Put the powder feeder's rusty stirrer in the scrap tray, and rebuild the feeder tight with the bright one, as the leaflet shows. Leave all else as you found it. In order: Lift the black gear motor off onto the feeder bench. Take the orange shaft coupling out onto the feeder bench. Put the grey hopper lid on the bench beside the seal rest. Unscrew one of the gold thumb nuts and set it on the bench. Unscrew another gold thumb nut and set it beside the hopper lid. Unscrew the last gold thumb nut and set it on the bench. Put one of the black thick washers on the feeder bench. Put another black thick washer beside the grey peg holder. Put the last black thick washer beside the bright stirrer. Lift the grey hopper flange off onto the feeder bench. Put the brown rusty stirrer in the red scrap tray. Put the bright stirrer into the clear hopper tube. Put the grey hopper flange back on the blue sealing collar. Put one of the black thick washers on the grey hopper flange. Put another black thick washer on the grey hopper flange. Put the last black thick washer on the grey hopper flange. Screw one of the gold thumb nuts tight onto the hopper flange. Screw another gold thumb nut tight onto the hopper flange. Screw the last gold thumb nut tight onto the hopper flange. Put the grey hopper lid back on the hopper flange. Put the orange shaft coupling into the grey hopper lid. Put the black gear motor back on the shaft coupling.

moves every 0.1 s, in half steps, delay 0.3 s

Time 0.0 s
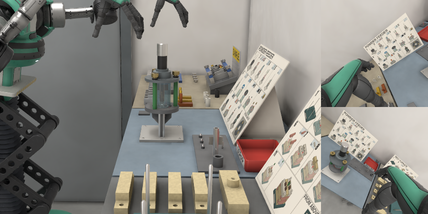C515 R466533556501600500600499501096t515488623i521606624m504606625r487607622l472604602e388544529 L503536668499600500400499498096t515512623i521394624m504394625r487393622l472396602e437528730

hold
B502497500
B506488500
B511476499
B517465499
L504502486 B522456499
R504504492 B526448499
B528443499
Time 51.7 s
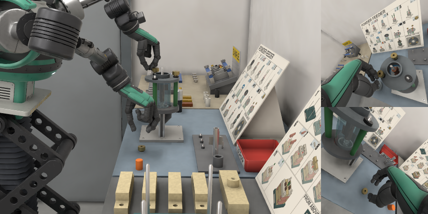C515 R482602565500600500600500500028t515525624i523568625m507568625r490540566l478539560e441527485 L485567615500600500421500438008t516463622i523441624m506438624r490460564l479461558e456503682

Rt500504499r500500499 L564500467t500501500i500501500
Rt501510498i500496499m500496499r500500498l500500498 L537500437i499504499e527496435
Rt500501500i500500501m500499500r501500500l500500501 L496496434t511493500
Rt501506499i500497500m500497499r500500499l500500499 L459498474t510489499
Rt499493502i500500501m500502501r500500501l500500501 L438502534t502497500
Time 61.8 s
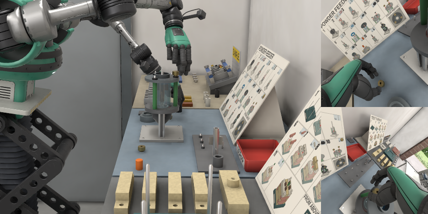C515 R513566602499600500524500403023t515528624i524566625m506566625r490540566l479539559e466512553 L503609649500600500400500500029t515475624i523432625m506431625r490460561l478461555e434528715

R524498550t492506499e505534555 L499498498r500500502l501500501
R572504532m500501500e509558554 L501500502r500500502
R569504494t498501499m500498499e510540510 Ll500501501
R532500460t501499500i500495499e505498465 Ll500501501
R473498453i500499500e494460441
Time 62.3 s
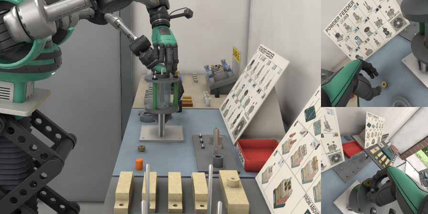C515 R504565604500600499524499403025t517528625i523569626m506567626r490540566l479539559e464507553 L503603649500600500400500500029t515475624i523432625m506431625r490460564l478460558e433527716

R430496469e489450450
R428498509e490470490
R457498539t490508499
R524498550t493506499e504532553
R572502532e509556554
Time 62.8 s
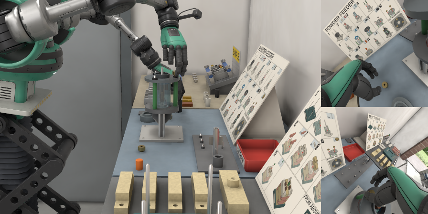C515 R508566599501600501524501403031t528520625i524565625m506565625r490540566l479539559e464506547 L504603649500600500400500500029t515475624i523432625m506431625r490460566l479461559e432527716

R569504494t497501500e513548510
R533504461t501499500i500495499e509510463
R473496453i500499499e497462438 Le498500501
R427498469e487444452
R429494508i500501500e487460493
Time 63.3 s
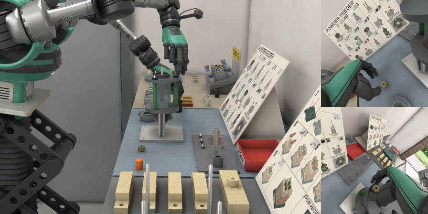C515 R512566604499600500524500403023t513529624i524566626m506568626r490540566l479539559e465513555 L503603649500600500400500500029t515475624i523432625m506431625r490460566l479461559e433527715

R459496538t489508499e496500531
R526500549t493506499e508542552
R572504532e511562553
R571504492t498501500
R532500460t501499500i500495499e504494466
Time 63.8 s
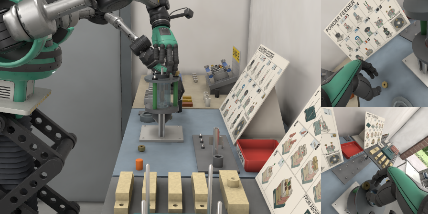C515 R502565602501600500524500403024t520527625i524566625m506565625r490540566l479539559e464506550 L503603649500600500400500500029t515475624i523432625m506431625r490460566l479461559e433527716

R470498452i500499500e495458443 Le500498500
R427496469e486440453
R429498508e486460496
R460498540t484508499e495498532
R524498550t493506499e511542553
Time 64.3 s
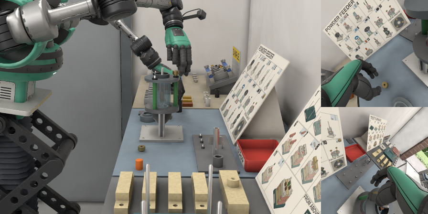C515 R511566599500600500524500403024t520526625i524565625m506565625r490540566l479539559e465509549 L503603649500600500400500500029t515475624i523432625m506431625r490460566l479461559e432527716

R572502532t493504499e512562554
R569504494t500504499i500494499m500497499e510542510
R530502461t502508498i499492498m500492498r500500498l500500498e505500465
R471498451t502498501i500499500m500498500r500500501l501500500e496458440 Le500496500
R428496468r500500501l500500501e484438451
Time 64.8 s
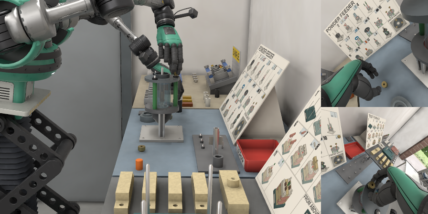C515 R508565605500600500524500403025t513529624i524569626m506569626r490540566l479539559e465511555 L503603649500600500400500500029t515475624i523432625m506431625r490460566l479461559e432527716

R428498509t493496501e485458497
R454498544t480498501i500501500e498504532
R514498547t479506499m500501500e510542551
R568502531t496502499e510558551
R571506492t501501500m500498499e510540513
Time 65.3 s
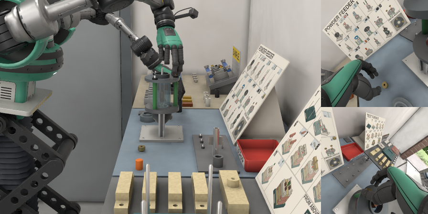C515 R505566599501600501524501403028t532521625i524565625m506565625r490540566l479539560e464504548 L504604649499600500400499500029t515475624i523432625m506431625r490460566l479461559e433527716

R536502461i500495499e505500465
R473498453i500499500e497460441 Le500500500
R427496469e486440453
R427496507t495502499e485456497
R460496540t490509499e495498532
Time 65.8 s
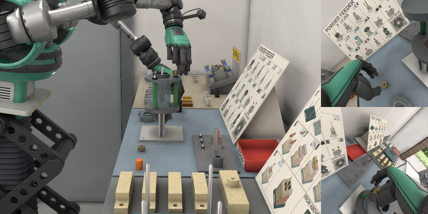C515 R513566601499600500524500403023t514527624i524565625m506566625r490540566l478539560e466512552 L503603649500600500400500500029t515475624i523432625m506431625r490460566l479461559e432527716

R526500549t493506499
R573504534
R571504492t497501500
R531500462t500499500i500496499e501492466
R471498451t501499500e494458444
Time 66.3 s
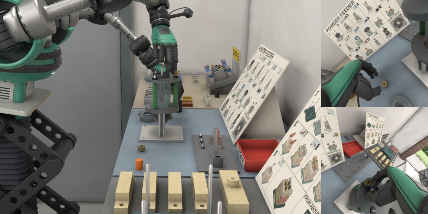C515 R504565604500600499524499403024t517528625i523569626m506565625r490540566l478539560e464507553 L503603649500600500400500500029t515475624i523432625m506431625r490460566l479461559e433527716

R430498463e488452446
R435498480e491470466
Rt489509499e499494486
R492498493t492510498
Rt490511498
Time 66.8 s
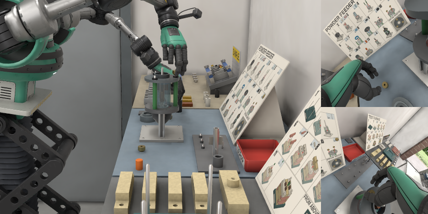C515 R508565599501600501524501403031t529519625i524565625m506566625r490540566l478539560e463503548 L504603649500600500400500500029t515475624i523432625m506431625r490460566l479461559e432527716

Rt489512497
Rt489514497
Rt488515496 L498496497
Rt487516496 L496494495
Rt486517496
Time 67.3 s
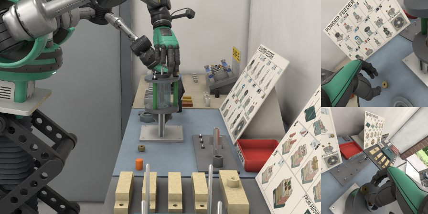C515 R504566598501600501524500403029t522521625i524565625m506565625r490540566l478539560e463502546 L503603649500600500400500500029t515475624i523432625m506431625r490460566l479461559e433527716

Rt485518495
Rt484519494
Rt483520494
Rt483521493
Rt483522493
Rt483523492 Lt500501500i500497500m500501499
Rt482524492 Lt500510502i499487502m499511492
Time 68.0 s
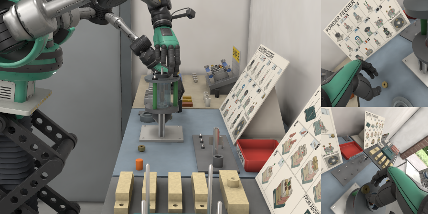C515 R504566598501600501523501403027t520523625i524565625m506565625r490540566l478539560e463502546 L503603649500600500400500500029t515475624i523432625m506431625r490460566l479461559e433527716

Lt500523502i496474502m499519477
Rt482525491 Lt501531499i494469498m500523460
Rt482525491 Lt501527497i494477496m501513461
Rt482526490 Li495489496m501504475
Lt500507498m501500490
Rt482527489 Lm500500496
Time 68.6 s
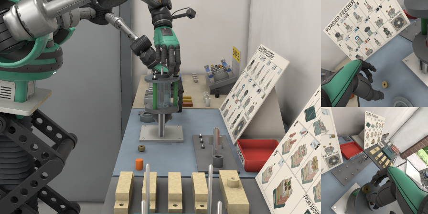C515 R504566598501600501523501403026t519524625i524565625m506565625r490540566l478539560e463502547 L503603649500600500400500500052t515496626i520406627m505452601r490460566l479461559e433527716

Rt483527489
R485500494t483528489 Lt500492501i500503500
R479498519 Lt500486501i500508500
R490496539 Lt500485500i500509500
R531498539t483521490e509544554 Lt500488494i500507499
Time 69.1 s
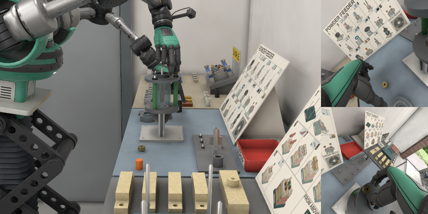C515 R504566599501600501523501403025t518525625i524565625m506565625r490540566l478539560e463502547 L503603649500600500400500500070t515512623i515399625m506456574r490460566l479461559e433527716

R562498520t485512493i500499500e515562539 Lt500488487i500508491e500498500
R555500482t499493502i500493499e516544498 Lt500489484i500511484
R522502457t505486506e508498458 Lt501491488i501510483
R471502454t514488507i500499500e495460443 Lt501489494i501509490
R438508473t517494505i500501500e492462455 Lt501490498i501510497
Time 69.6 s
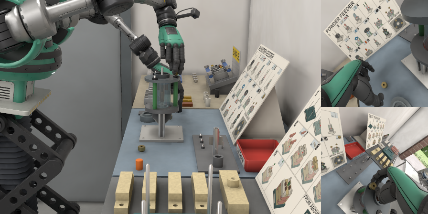C515 R509565605499600500523500403003t499550615i524567626m506570626r490540566l478539560e464509556 L503602648500600500400500501042t516491619i515413624m506456574r490460566l479461559e433527715

R442510513t513496503i500501500e496488498 Lt500495499i500505499
R480496546t509495502e498508540 Li501505500
R539500553e507540561 Li501504500
R574504528e509556547
R562502484i500493499 Lt501497500i500502500
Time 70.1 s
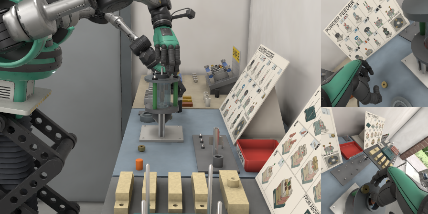C515 R503565599501600501524500403019t511532623i524565625m506566625r490540566l478539560e464505547 L503603648500600500400500500019t517476607i517429608m506456574r490460566l479461559e433526715

R520500454e504488456 Lt501499500i500502500
R461498451i500499500e491452438 Li499500500
R427496476e488450456 Lt500500499i500501500
R431496516e492476499 Lt500495499i501505498m500500498r500500499l500500499
R470496542t489510499e497504538 Lt500498500i500500499m500500501r499500500l501500500
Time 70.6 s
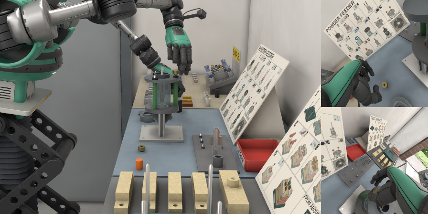C515 R513566601499600500524500403022t515528624i524565625m506566625r490540566l478539560e466511552 L503603649500600500400500500015t517475606i517433608m506456574r490460566l479461559e433527716

R537502547t496504499e508540558 Lt500500501i500499500m500500501
R578504525t498501500e510556548 Lt500501501r500500501l500500501
R566502483
R516502456e505490458
R457496452e493452439
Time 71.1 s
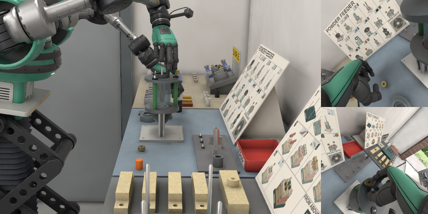C515 R505565604500600499524499403025t516528624i523571626m506565625r490540566l478539560e464508553 L502603648500600500400500500013t517473606i518434607m506456574r490460566l479461559e433527716

R425496476e489452457
R433498515t493503499e490474500
R477498541t493510498e497504538
R539500549t492505499e508540558
R574500526e510554548
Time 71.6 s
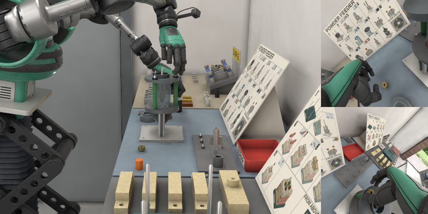C515 R506565599501600501524500403031t522519626i524565625m506566625r490540566l478539560e464506547 L503603649500600500400500500013t517473607i518433607m506456574r490460566l478461560e433526716

R560506486t499500500
R518502458t501499500e504492456
R460496453e491452438 L500498500
R426496474t501499500e487448454
R433500515e490474500
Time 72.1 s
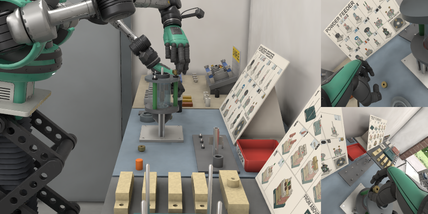C515 R512565604499600500524500403022t513529624i524566625m506567625r490540566l478539560e465513555 L503603649500600500400500500013t517473607i518433607m506456574r490460566l478461560e433527716

R477496541t493510499e496502537
R539502549e508542558
R575504530t499501500e510558551
R560504501e508536517
R520504484502498499500
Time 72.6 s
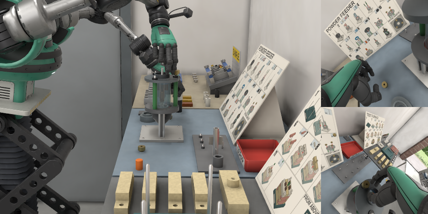C515 R502565602501600500524500403023t515527624i524565625m506565625r490540566l478539560e464505550 L503602649500600500400500500013t517473607i518433607m506456574r490460566l478461560e433527716

R487500480500496497500
R474498487t501500500e499484473
R477500493500496500500e498480484
R485502497500496500500e495482491
hold
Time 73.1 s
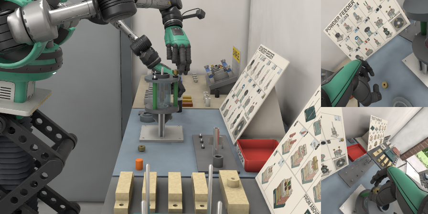C515 R512566603500600500525500403022t514528624i524565625m506566625r490540566l478539560e466512553 L503603649500600500400500500013t517473607i518433607m506456574r490460566l478461560e433527716

R497500500
Rt500501500i500499500m500499500
Rt500505500i500495500m500495500
Ri500495500
Rt499500500i500495500m500495500
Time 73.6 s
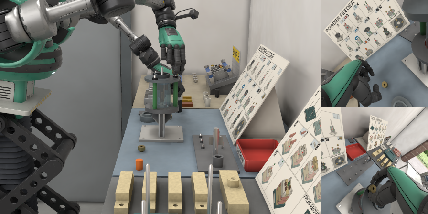C515 R508566602501600500527500404023t515528624i524565625m506565625r490540566l478539560e465509551 L503603649500600500400500500013t517473607i518433607m506456574r490460566l478461560e433526715

Ri500496500m500495500
Rt500503499i500498499m500499500
Rt501513497i499496499m500498499r500500499l501500499
Rt502521494i499494497m500495497r500500497l501500497
Rt502523493i498491497m499492496
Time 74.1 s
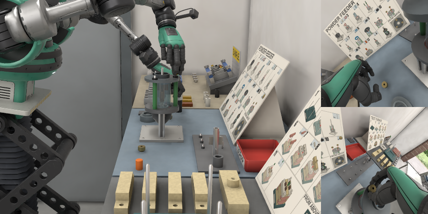C515 R508566602501600500527500404017t515528625i524560626m506560625r490540566l478539560e465509551 L503603649500600500400500500013t517473607i518433607m506456574r490460566l478461560e433526715

Ri498490496r500500497l501500497
Rm500491496r500500497l501500497e496490501
R499498498500492500500i498489496e493478501
R499494498500480500500r500500497l500500498e493476491
R499494498500458500500i498490497r500500497l500500498
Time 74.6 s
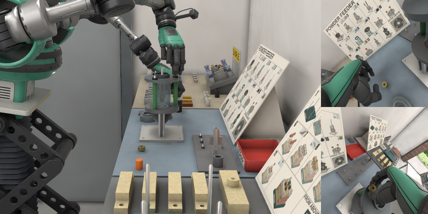C515 R508566602501600500527500404013t515531624i524560625m506559625r490540563l479539557e465509551 L503603649500600500400500500013t517473607i518433607m506456574r490460566l478461560e433526715

R499498498501438502500
R500496500502426499500r499501497l500501498e494478441
R499496498502422499500
R499494498500436500500
R499494498500454500500r500501499l500501499
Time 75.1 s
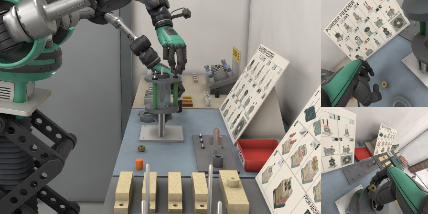C515 R508565602500600500552500415013t515531625i524560625m507559625r491540559l479539553e464504546 L503603649500600500400500500013t517473607i518433607m506456574r490460566l478461560e433527716

R500494500502470499500
R498494501502478499500
R498494501500486500500r500502499l500501499
hold
hold
